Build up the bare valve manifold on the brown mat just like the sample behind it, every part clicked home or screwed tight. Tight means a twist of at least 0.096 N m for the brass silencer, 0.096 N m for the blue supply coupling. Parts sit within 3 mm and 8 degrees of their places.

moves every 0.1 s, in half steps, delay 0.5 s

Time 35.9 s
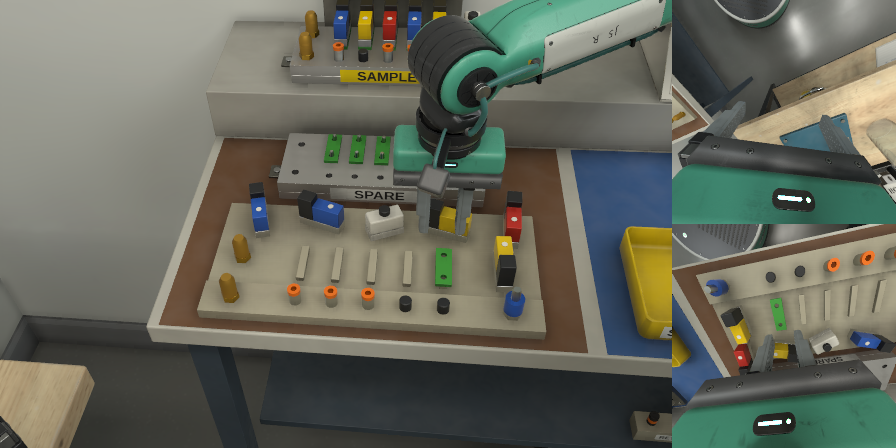C546 R524647386501600501401501511030e611581417 L441607282500600499434500425110e435589197

R500512500
R500524500
R501534501
R503538500
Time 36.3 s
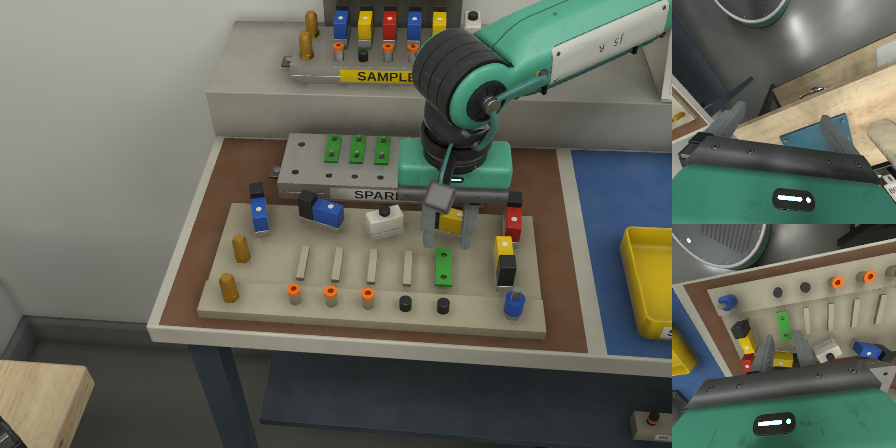C546 R525647382501600500401501510030e610581417 L441607282500600499434500425110e435589197

R501534499
R501528499
R500516500
R501508499
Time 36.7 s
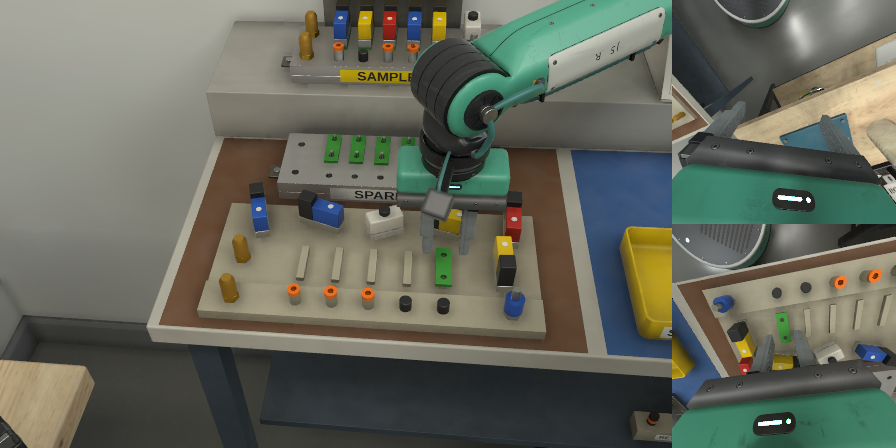C546 R525650382501600500401501511030e610582417 L441607282500600499434500425110e435589197

hold
hold
R503498500500502500470
hold
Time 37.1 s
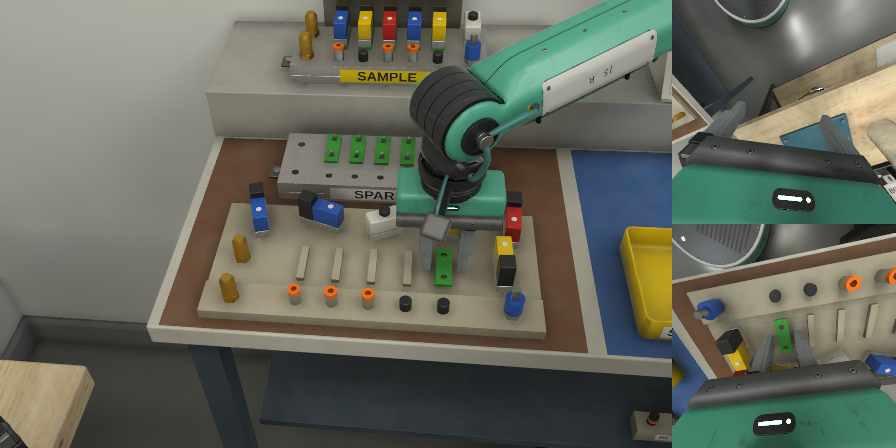C546 R525658382501600500401501511030e610586416 L441607282500600499434500425110e435589197

hold
hold
R501496499
R501490499
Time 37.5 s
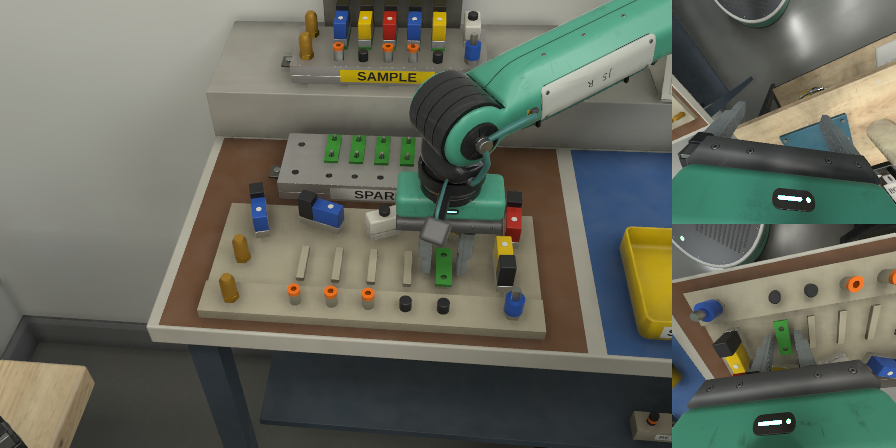C546 R525659382501600500401501511028e609586416 L441607282500600499434500425110e435589197

R501478499
R503464503
R502452507e503474503
R502450525e510470504
R503456545
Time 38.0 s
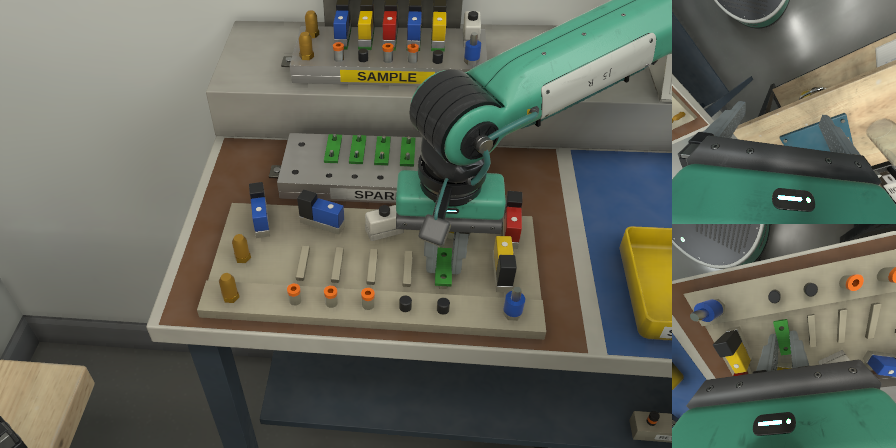C546 R525659382501600500401501511018e610586416 L441607282500600499434500425110e435589197

R504470568
R504484583
R505494595
R504498595
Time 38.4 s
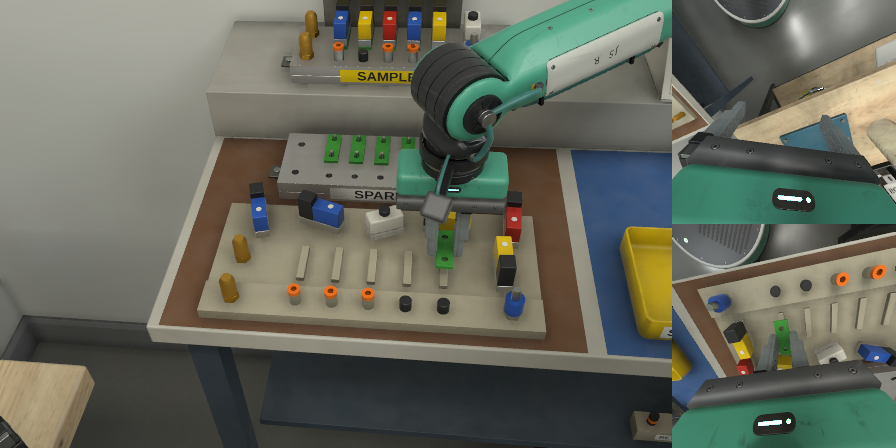C546 R525650384501600500401501511018e610583416 L441606282500600499434500425110e435589197

R506498593501498501500
R504500592
R504506586
R503514575
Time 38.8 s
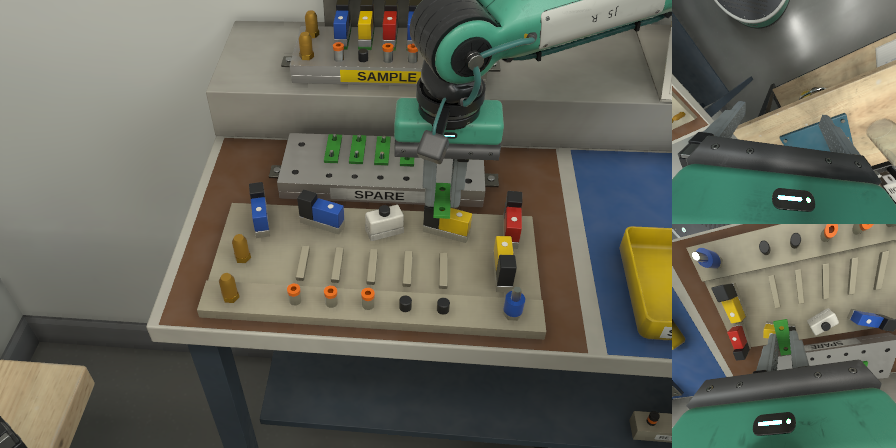C546 R525645399501600500401501511018e615579417 L441607282500600499434500425110e435589197

R502518555
R501518533
R502510515
R503502503
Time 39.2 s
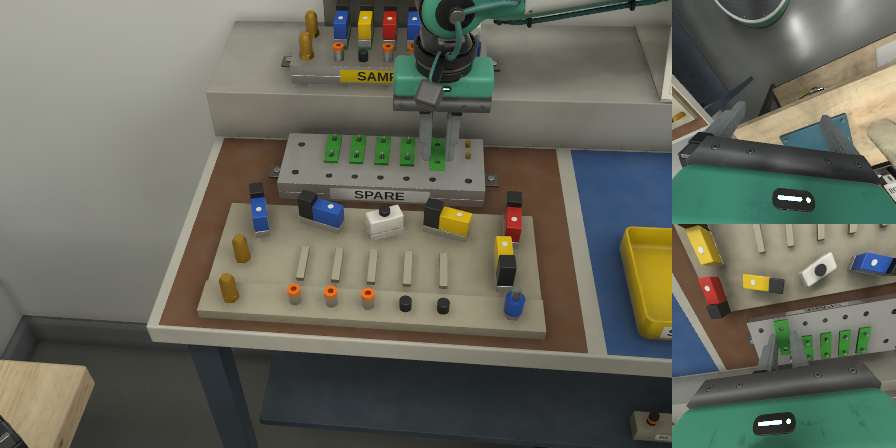C546 R526646420501600500401501510018e618579417 L441607282500600499434500425110e435589197

hold
hold
hold
hold
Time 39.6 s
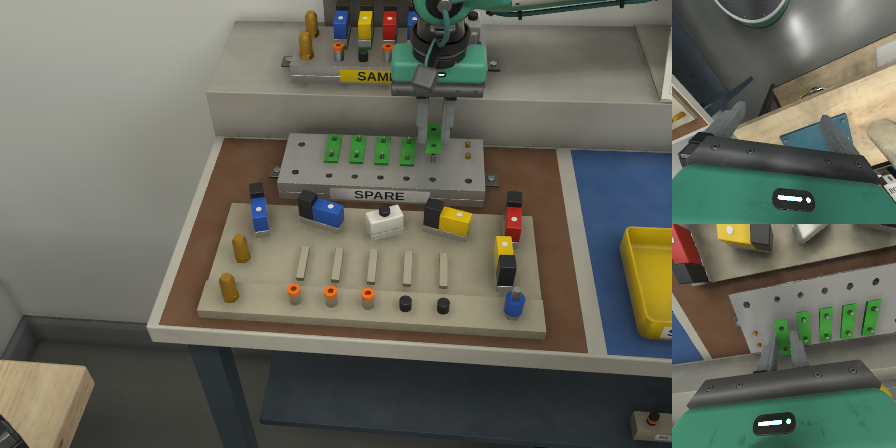C546 R526650430501600500401501510018e617581417 L441607282500600499434500425110e435589197

R501504499
R503510497
R503512497
R501512499e489500501
R501512499
R501510499499500501500
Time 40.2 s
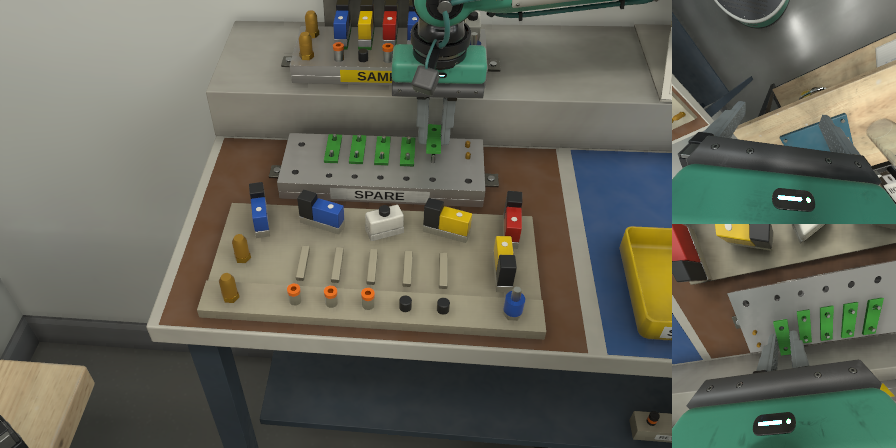C546 R526650430501600500401501510018e617581417 L441607282500600499434500425110e435589197

R501510499
R501510499
hold
hold
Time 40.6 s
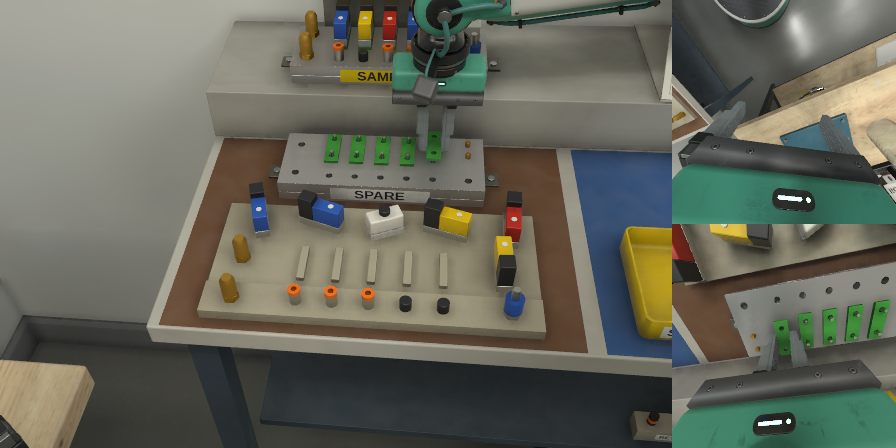C546 R526653430501600500401501510018e617581417 L441607282500600499434500425110e435589197

hold
hold
R501500499500500500515
R501500499500500500505
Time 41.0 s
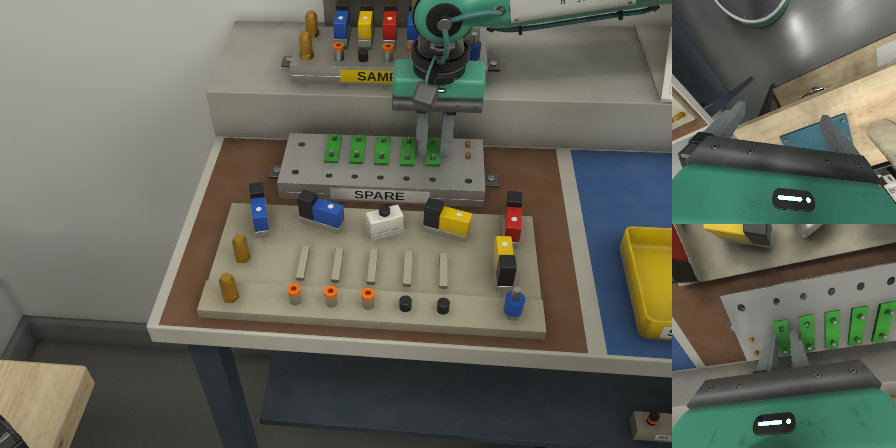C546 R526655430500600499401500511018e617582417 L441607282500600499434500425110e435589197

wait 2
R500492500
R501476499
R497460495500496500506
R487454488500488500500
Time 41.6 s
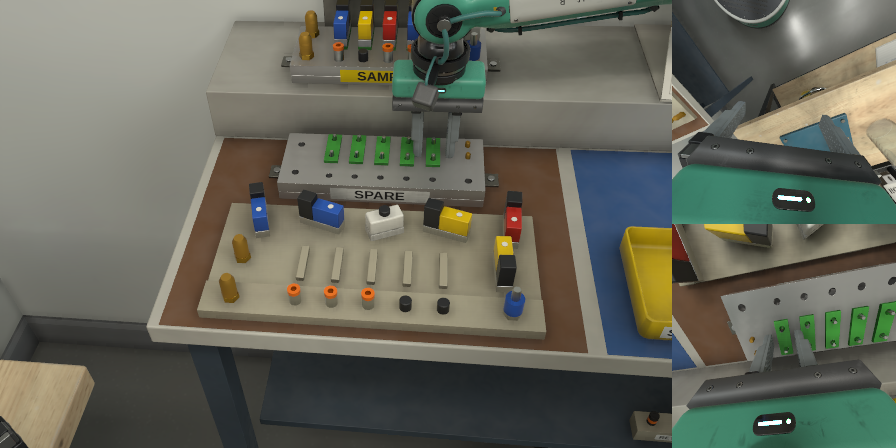C546 R527655430501600500401501510026e617582417 L441607282500600499434500425110e435589197

R469464475500470500500
R449484461500450500500
R432496450500436500500
R423498445500428500500
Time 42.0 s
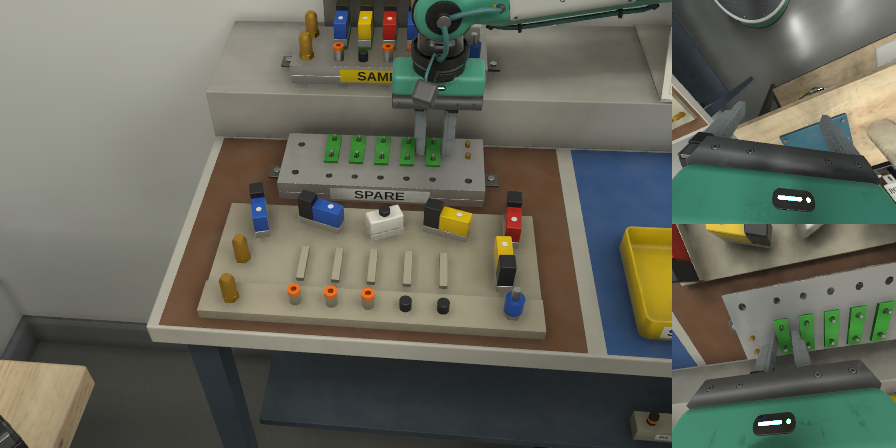C546 R526654430501600499401501510023e617581417 L440607282500600499434500425110e435589197

R420498443501424501500
R418496439501420501500e413498487
R423498442501424501500e415494484
R427498446500430500500e424500481
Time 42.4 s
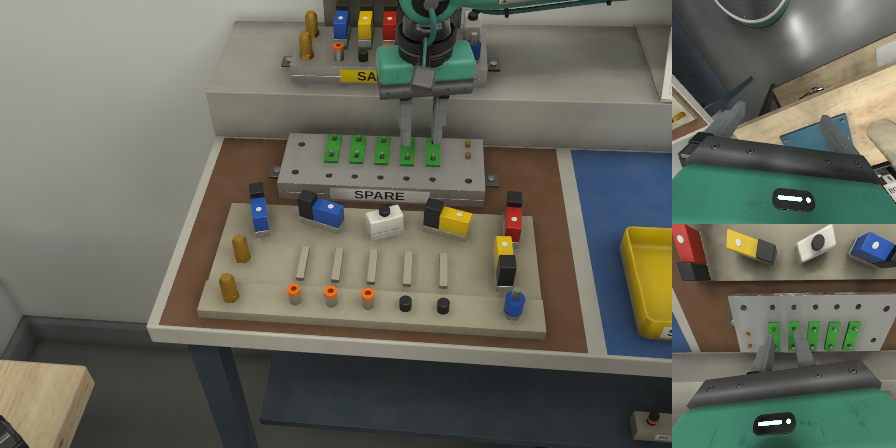C546 R520647425501600499401501488029e611580417 L441606282500600499434500425110e435589197

R442500457500444500500
R461502471499462501500
R482502484500480503500
R497500495501492501500
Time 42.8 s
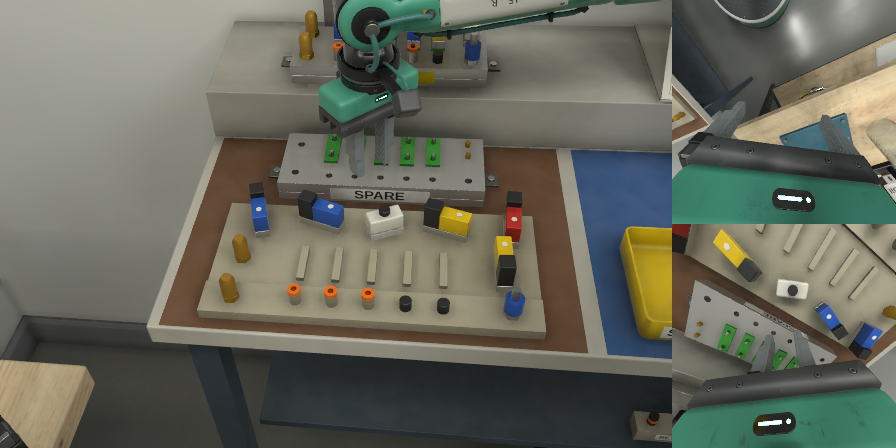C546 R502647414501600500422501437029e595580415 L441607282500600499434500425110e435589197

R501500499
hold
hold
R503510500
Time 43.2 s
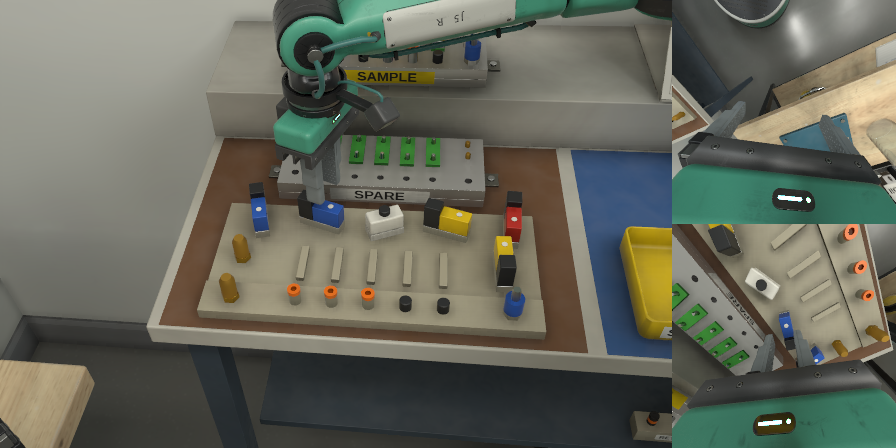C546 R489647404501600500454500411029e582580412 L440607282500600499434500425110e435589197

R503520500
R503528500
R503530500
R503522500
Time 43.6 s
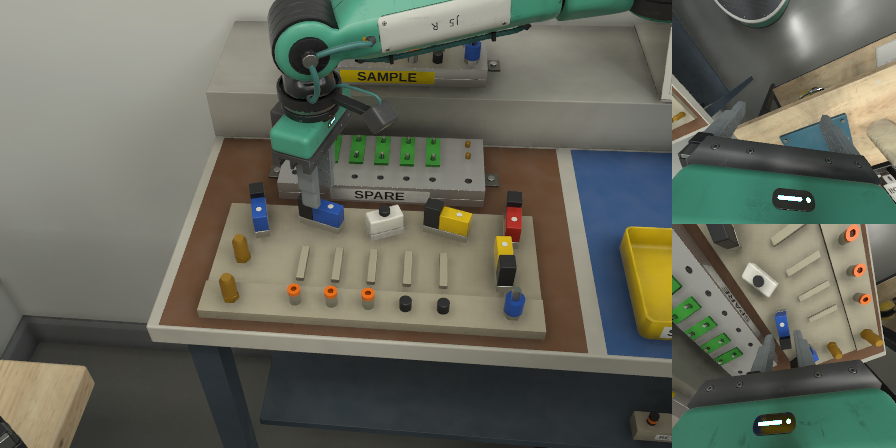C546 R488648404501600500458501409029e581580411 L441607282500600500434500425110e435589197

R503512500500500500471
R503504500
R503502500
hold
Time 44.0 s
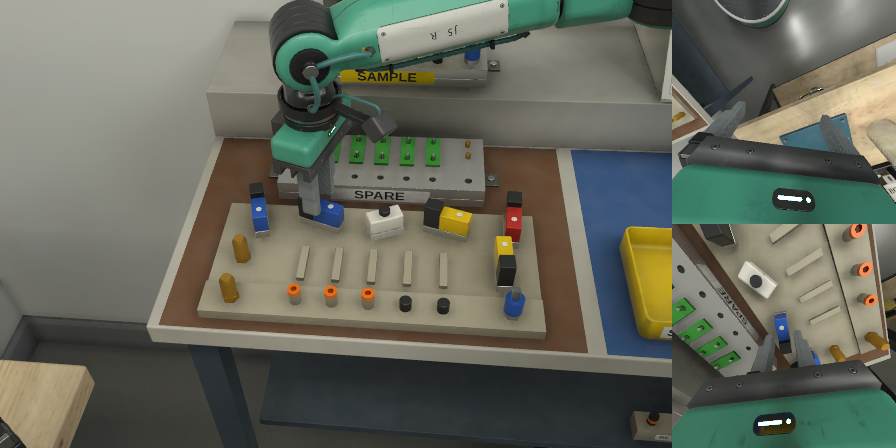C546 R488652404501600500457500409029e580582411 L441607282500600499434500425110e435589197

R503500500
R503492503500502500500
R505482507500508500500
R506462521500524500500
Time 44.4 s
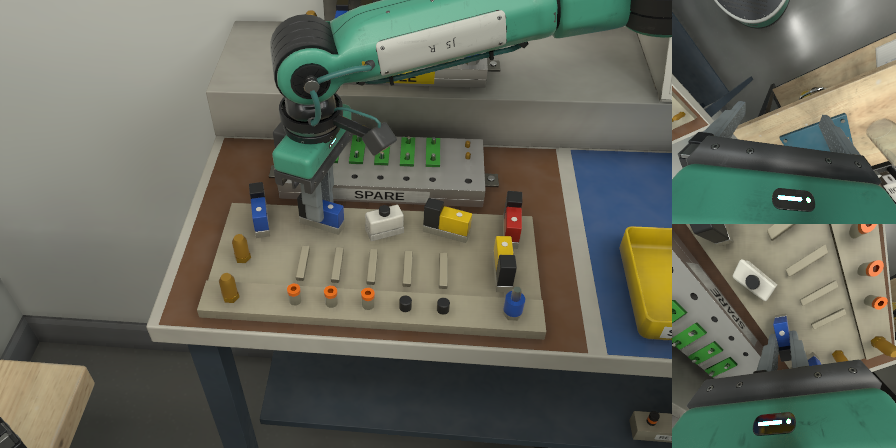C546 R488655404501600500458500409017e580584411 L441607282500600500434500425110e435589197

R506450535500544500500
R509450553500564500500
R511460566500578500500
R512476574500588500500
R512490574500588500500
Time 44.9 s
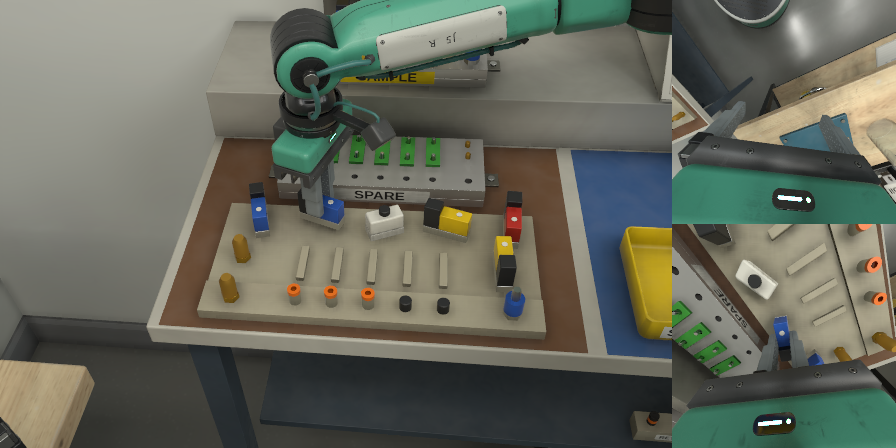C546 R489653405501600500453501412017e580583411 L440607282500600499434500425110e435589197

R511496569500582500500
R511498560501574501500
R508504542501554501500
R506508527500534500500
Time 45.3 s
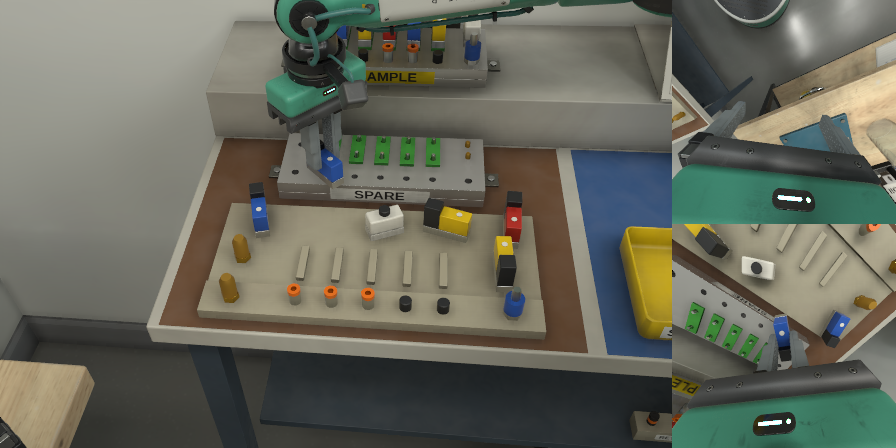C546 R490644417501600500416501445017e582579412 L441607282500600500434500425110e435589197

R504506511500514500500
hold
R503498500
hold
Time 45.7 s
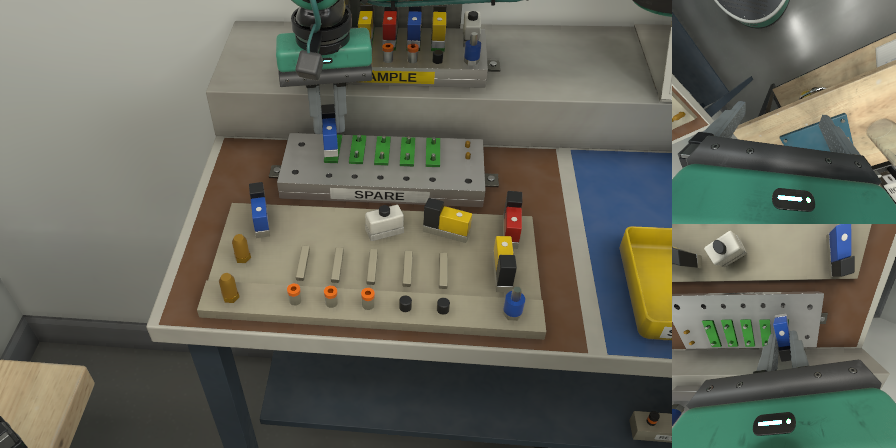C546 R492644432501600500400501500017e583579412 L441607282500600499434500425110e435589197

hold
R503502500500502500500
R503508500
R503512500
R503514500
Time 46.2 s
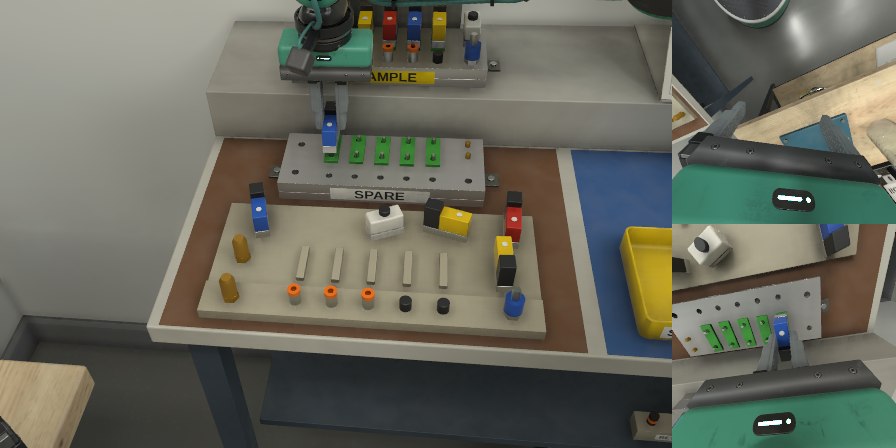C546 R492645434501600499401501510017e582580412 L441607282500600499434500425110e435589197

R503514500
R503516500
R503522500
R503526500
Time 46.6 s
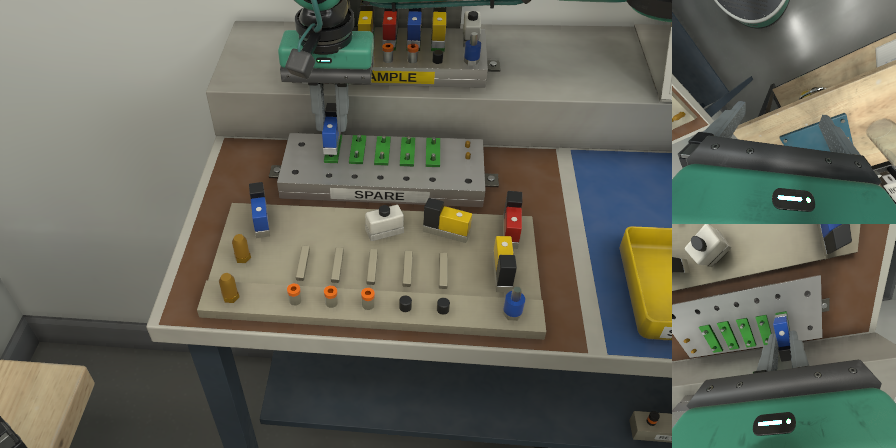C546 R492646434501600499401501511017e582581412 L441607282500600499434500425110e435589197

hold
R503520500500500500500
hold
hold
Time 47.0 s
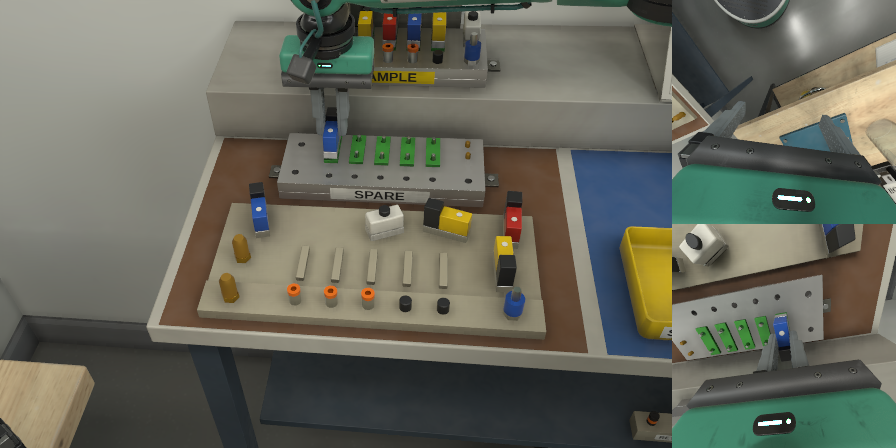C546 R493648434501600500401501511017e582582412 L441606282500600500434500425110e435589197

R501508499
R501498499
R501496499
hold
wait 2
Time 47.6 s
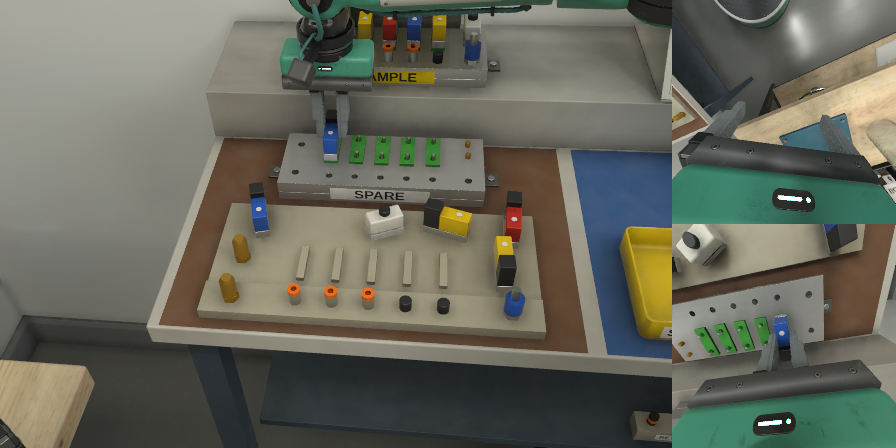C546 R493649434501600500401501511017e582582412 L441607282500600500434500425110e435589197

hold
hold
R501496499500500500514
R501496499500500500506
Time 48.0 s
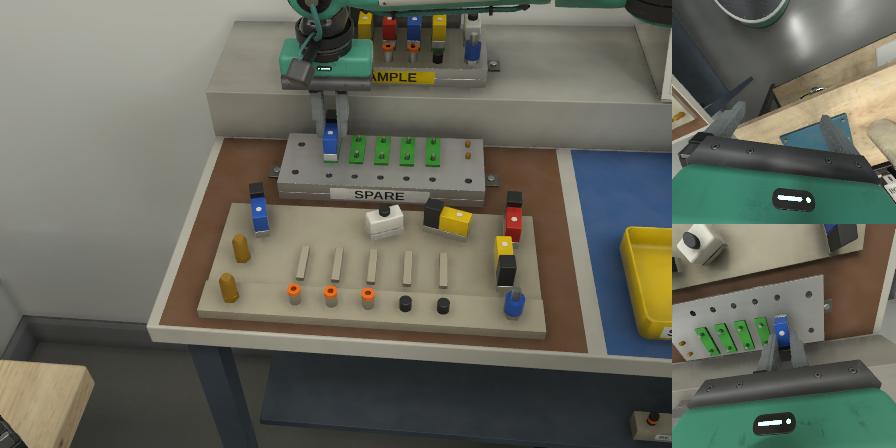C546 R493649434501600500401501511017e582582412 L440607282500600499434500425110e435589197

hold
hold
R503494500
R503484500
R504472498499498501500
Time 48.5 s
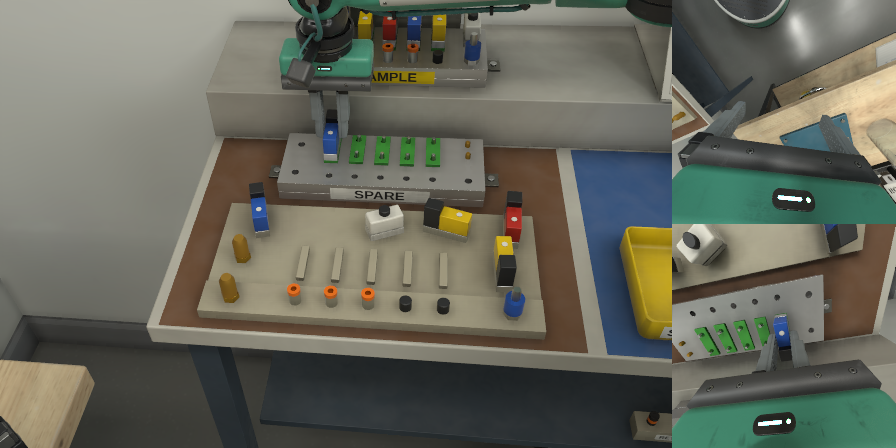C546 R492648434501600500401501511030e582582412 L441607282500600499434500425110e435589197

R507466495499496501500
R515470486500488500506
R527482473500474500500e525488508
R544494456500456500500e545488513
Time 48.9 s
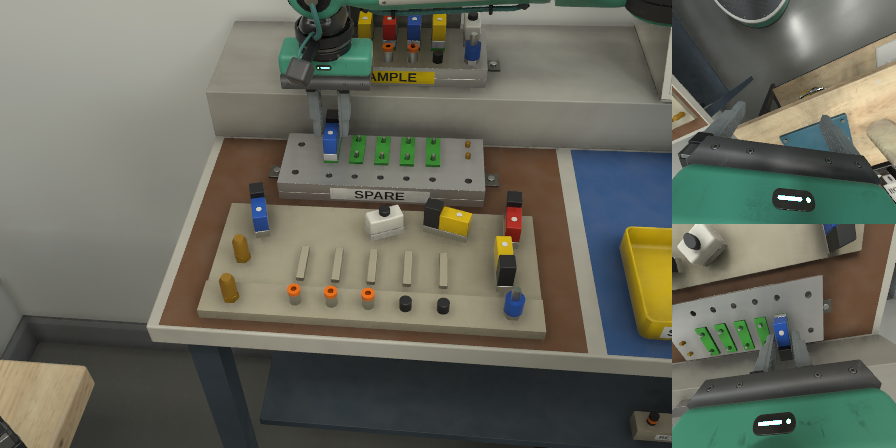C546 R492648434501600500401501511023e582582412 L441607282500600499434500425110e435589197

R560498441500440500500e562494515
R567498433500432500500
R569498430500428500500
R571500429500428500500
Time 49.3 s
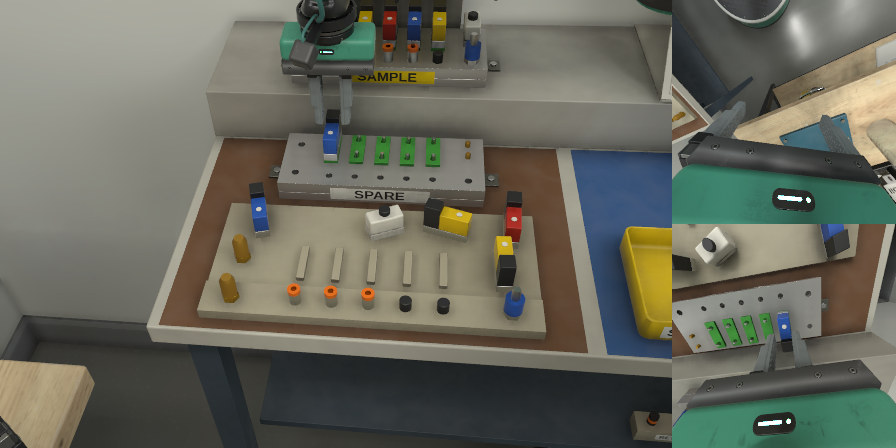C546 R494642433501600500400501507027e584579413 L441607282500600499434500425110e435589197

R572500427500426500500
R569508430499430499500
R565522435499434499500
R552530447499446499500
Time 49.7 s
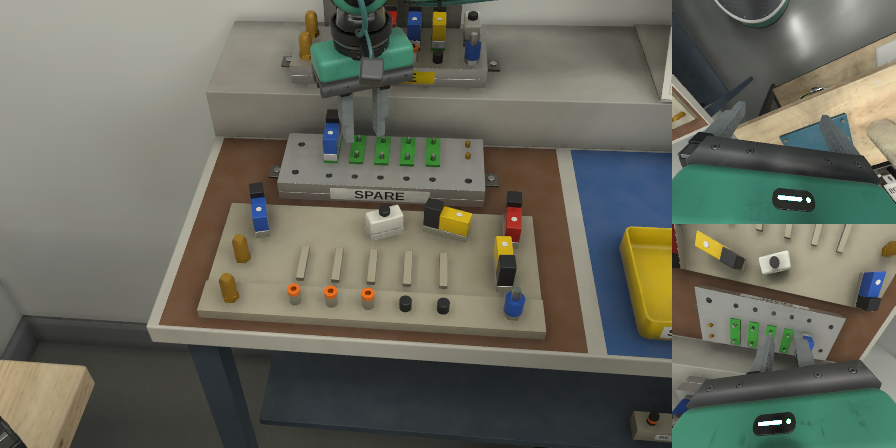C546 R505641422501600500406501467029e597577416 L441606282500600500434500425110e435589197

R535528467499464499500
R520518480499480499500
R508508491500492500500
hold
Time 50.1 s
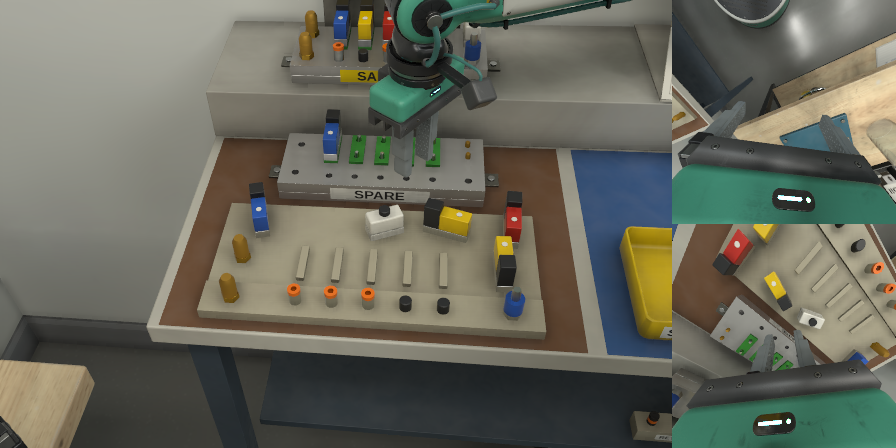C546 R519642407500600501435501424029e612577417 L441607282500600499434500425110e435589197

R501498499
hold
R501504499
R501516496501502499500
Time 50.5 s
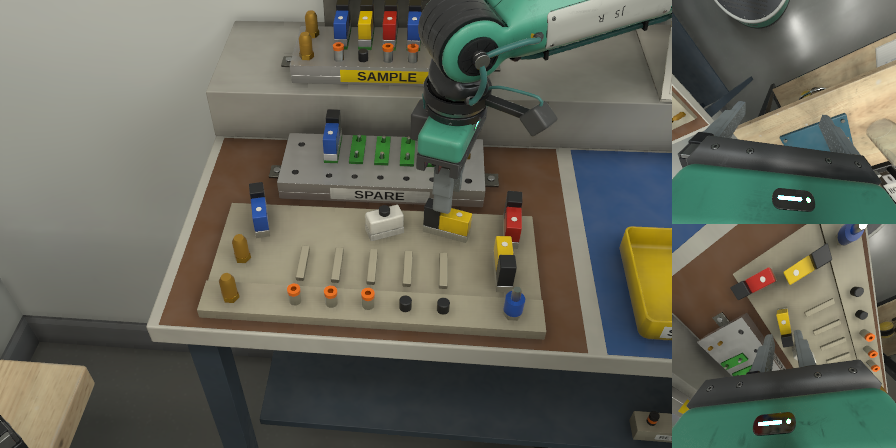C546 R527647399501600500461500408029e618579417 L441607282500600499434500425110e435589197

R501526496
R501530499
R503526500e493508499
R503518500e497502500
R501508499500500500471
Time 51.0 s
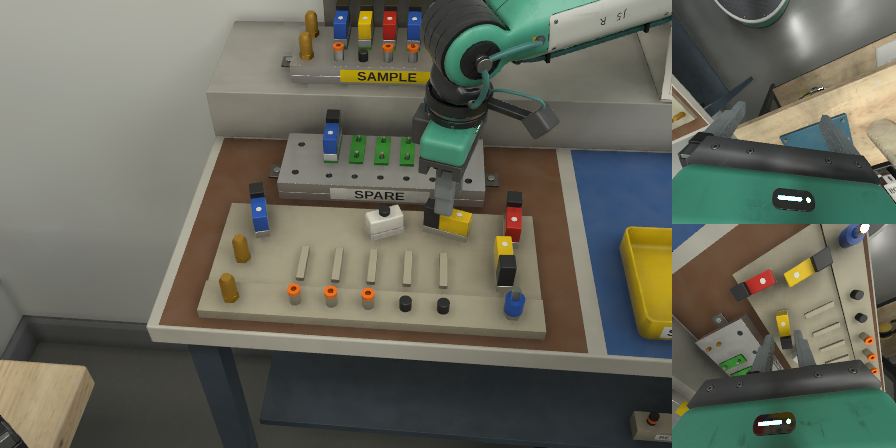C546 R527648399500600500461500408029e618580417 L441607282500600499434500425110e435589197

hold
hold
hold
R501494499
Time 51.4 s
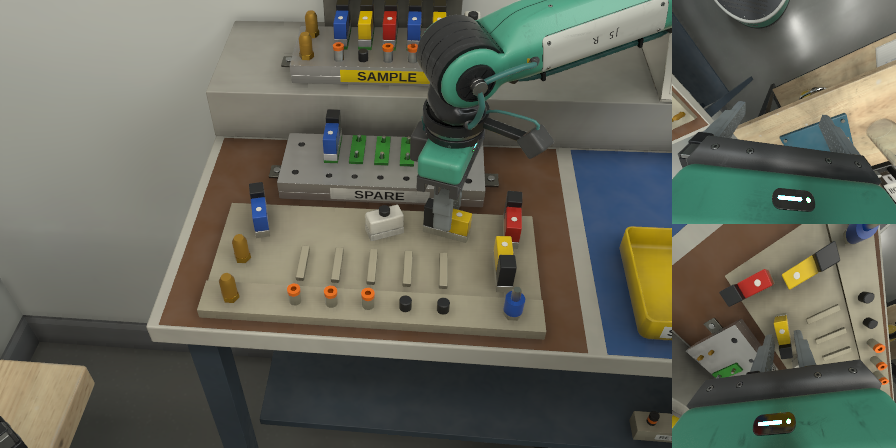C546 R527654398501600501460501408029e617582417 L441607282500600499434500425110e435589197

R501484499
R501470499
R503456500
R503450500
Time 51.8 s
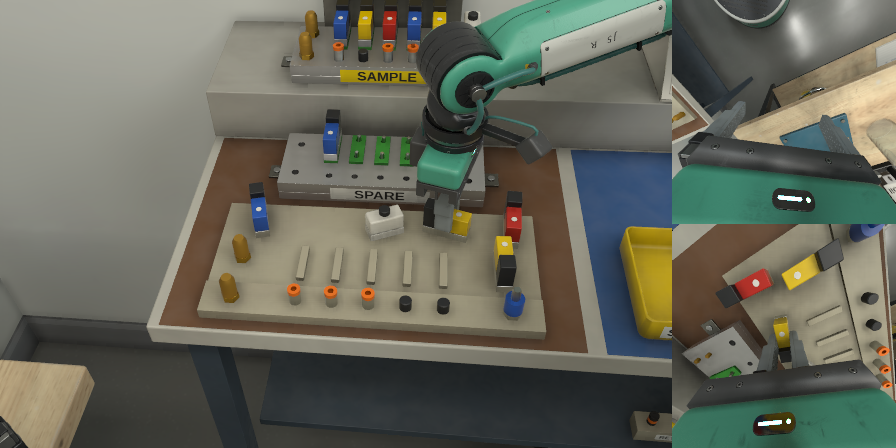C546 R527655398501600501460501408017e616582417 L441607282500600499434500425110e435589197

R501446499
R495454506500508500500
R487472518500522500500
R472484534500538500500
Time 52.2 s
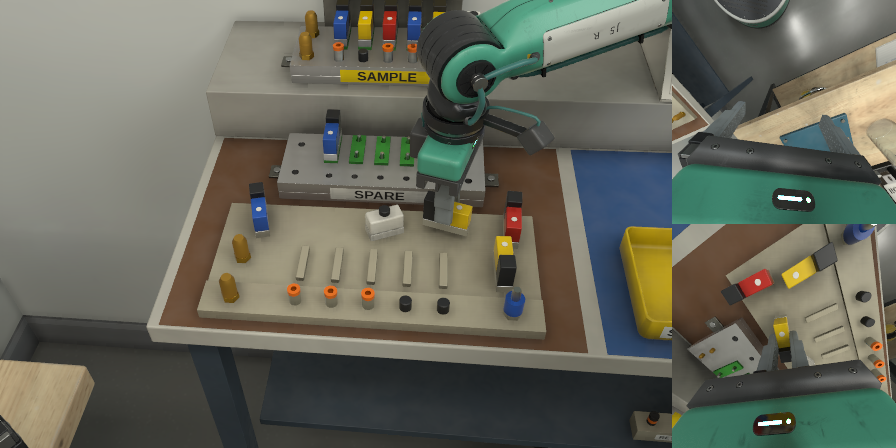C546 R527651398501600501460501408017e617581417 L441607282500600499434500425110e435589197

R461492551500554500500
R453498562500566500500e457498500
R449500570501574501500e450496499
R448498571501576501500
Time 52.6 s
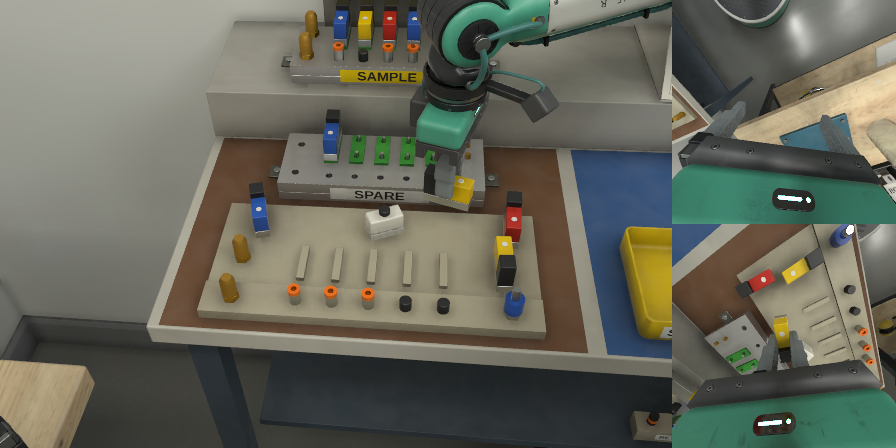C546 R526641399501600501456501410017e617577417 L441607282500600499434500425110e435589197

R446496570501576501500
R449500567501574501500
R453508562501568501500
R463516550501554501500
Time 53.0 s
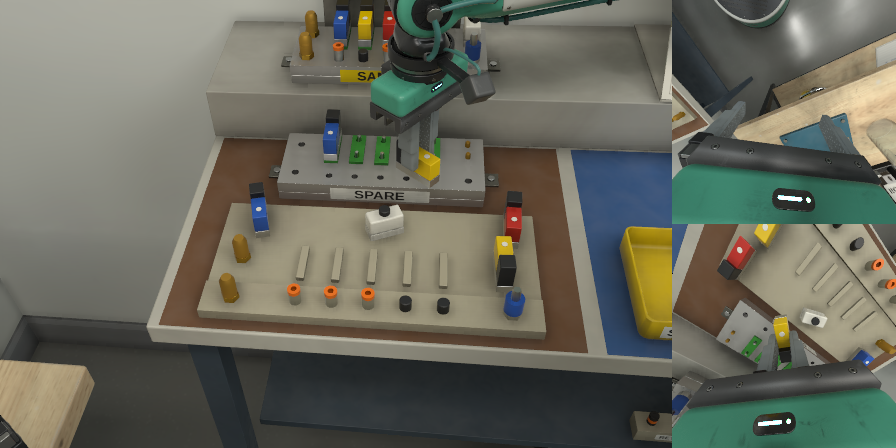C546 R517641411502600500423501436017e610576417 L441607282500600499434500425110e435589197

R477520533501536501500
R490516518501520501500
R498504506
R501498501
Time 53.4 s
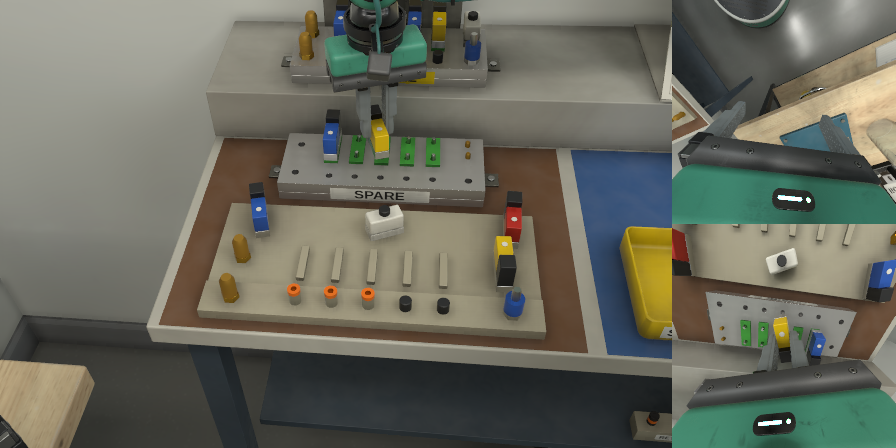C546 R507641424502600499402502481017e599577416 L441607282500600499434500425110e435589197

hold
R501498499
hold
hold
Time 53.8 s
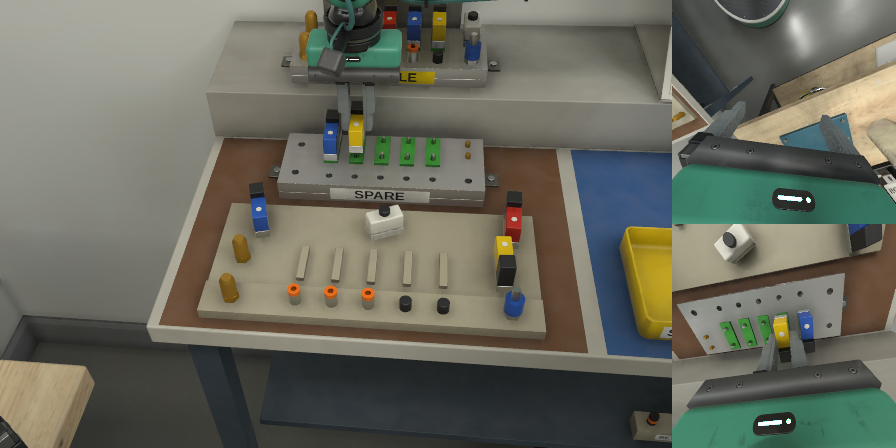C546 R501645433501600500401501511017e592579415 L441607282500600499434500425110e435589197

R503498497
hold
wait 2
R501502499
R503508500
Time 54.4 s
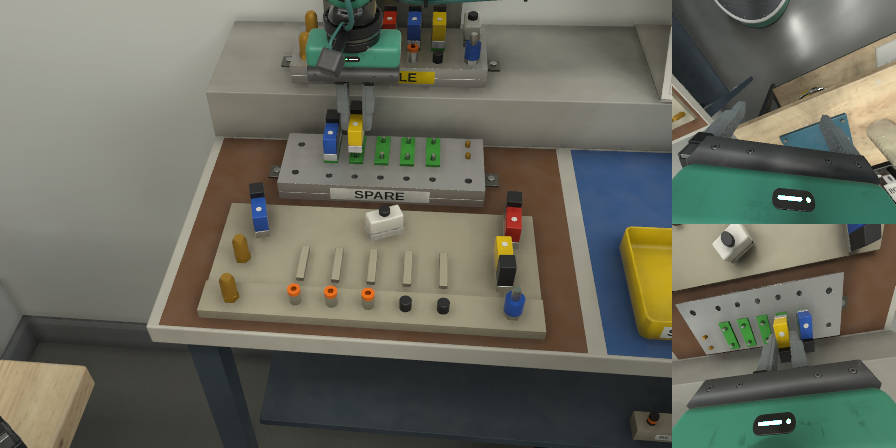C546 R501645433501600500401501511017e592579414 L441607282500600499434500425110e435589197

R503512500
R503514500
R501514499
R501518499500502500500
R501526499
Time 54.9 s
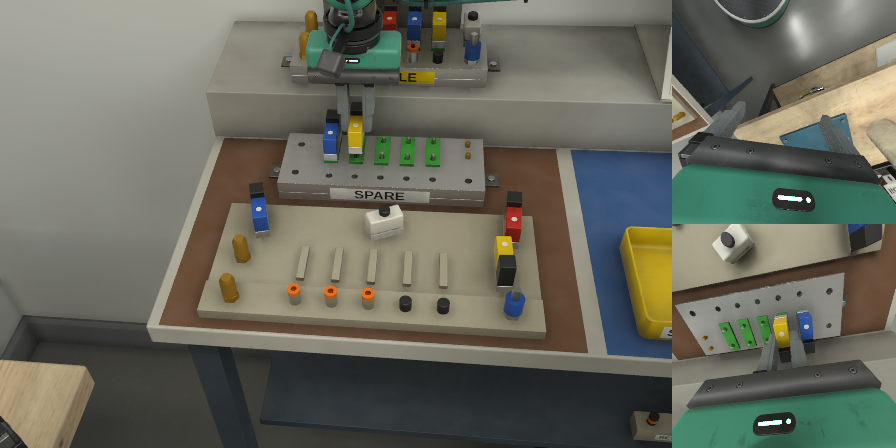C546 R501646433501600500401501511017e592579414 L441607282500600499434500425110e435589197

R503530500
R503532500
hold
hold
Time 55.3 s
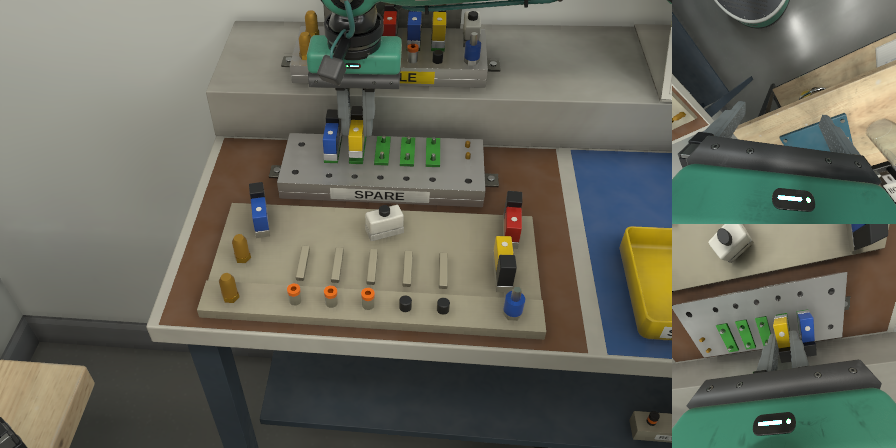C546 R501647433501600500401501511017e591580414 L441606282500600500434500425110e435589197

R503524500
R503514500
R503504500
R501496499
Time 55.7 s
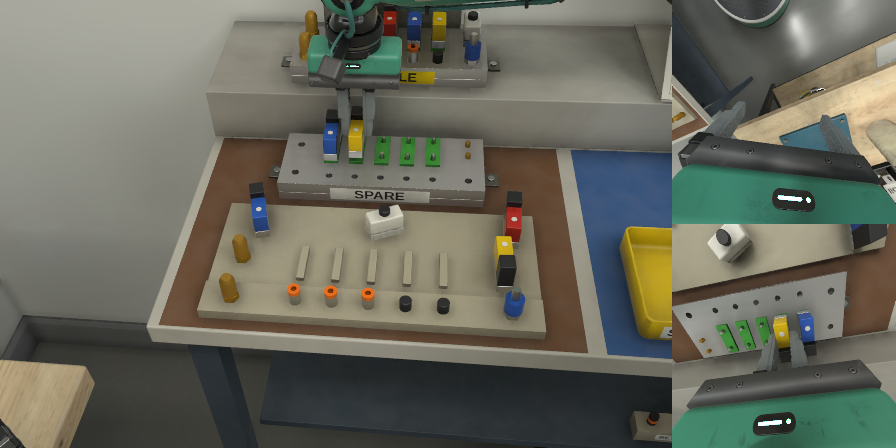C546 R501647433501600500401501511017e591581414 L441607281500600500434500425110e435589197

R501490499
R504486496
hold
R503494497
hold
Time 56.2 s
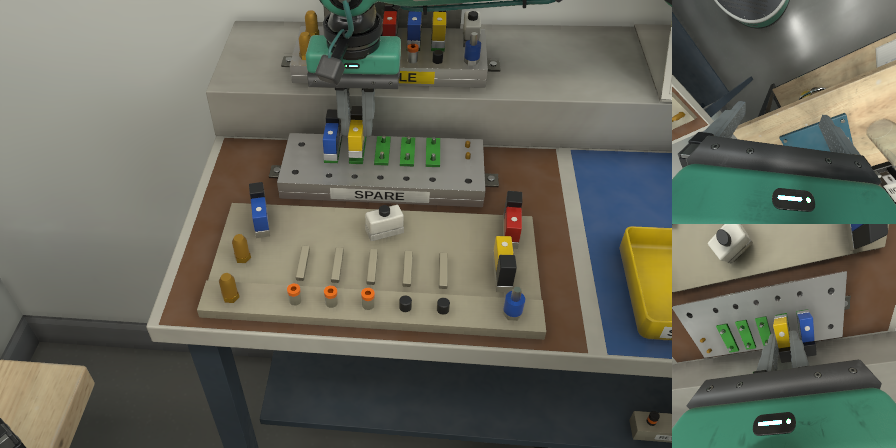C546 R501647433502600500401502512017e591580414 L440607282500600499434500425110e435589197

hold
R501500501
R501504501
R503508500
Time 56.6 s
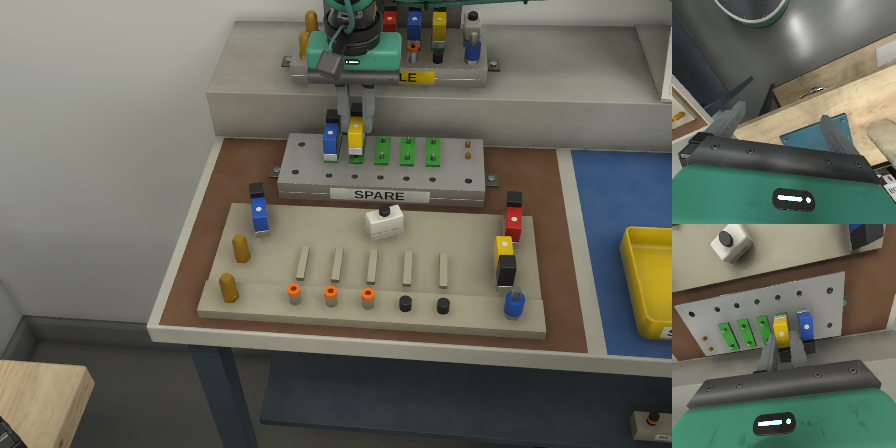C546 R501646433501600500401501511017e592580415 L441606282500600500434500425110e435589197

R503512500
R503514500
R501516499
R501520499
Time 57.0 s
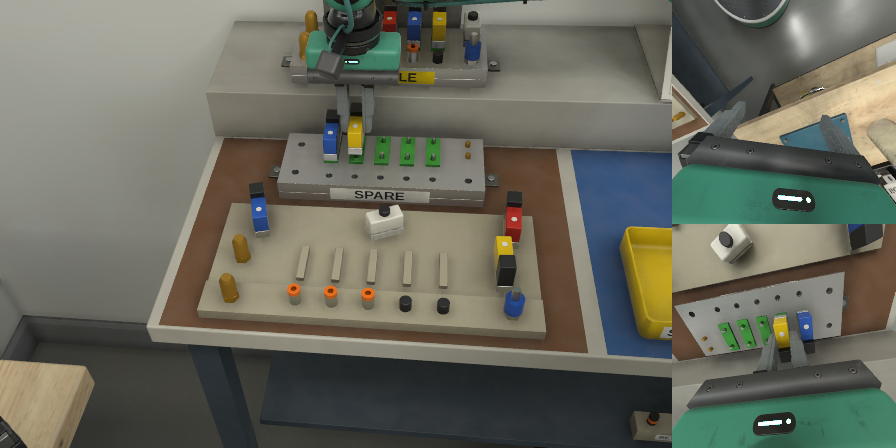C546 R501646433501600500401501511017e591580414 L440607282500600499434500425110e435589197

R501522499
R501522499
hold
hold
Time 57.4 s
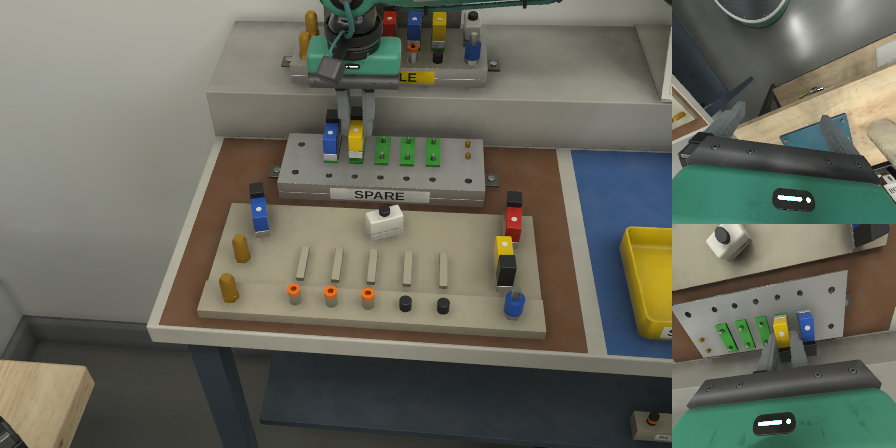C546 R501648433501600500401501511017e591581414 L441606282500600499434500425110e435589197

R501506499
R501496499
hold
R501494499
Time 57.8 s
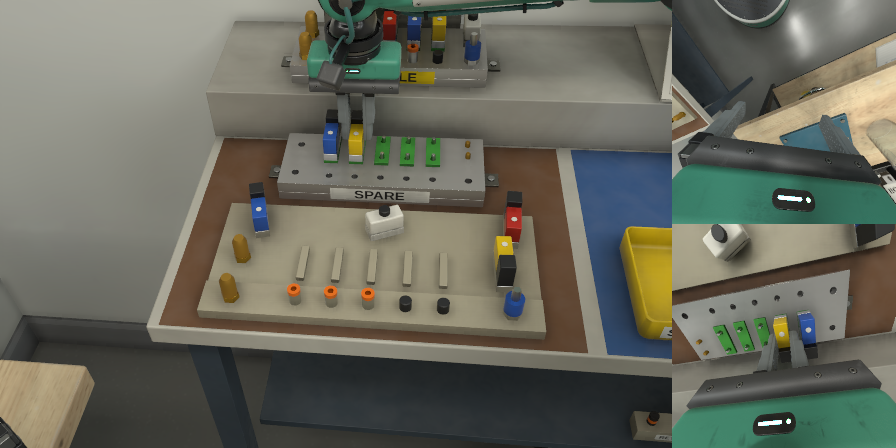C546 R501649433501600500401501512017e591582414 L441607282500600500434500425110e435589197

hold
hold
R501494499500498500515
R501496499500498500506
hold
